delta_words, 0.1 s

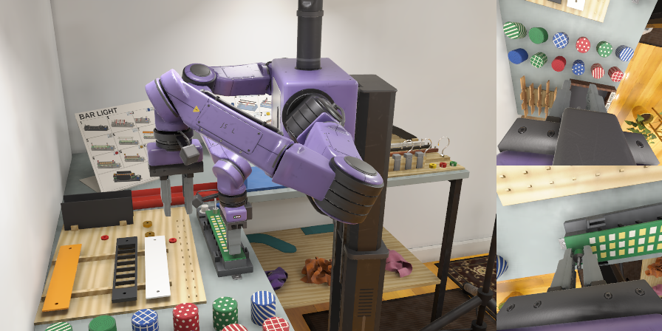R -42 649 1125, 0 100 0, -24 0 97, 17. L -135 407 856, -1 100 0, 97 0 25, 28. Base. Camera 1540, 0 36 93, 100 1 0

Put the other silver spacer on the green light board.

R right 1 down 7 tipaway 0 close 17 L right 0 B500500500
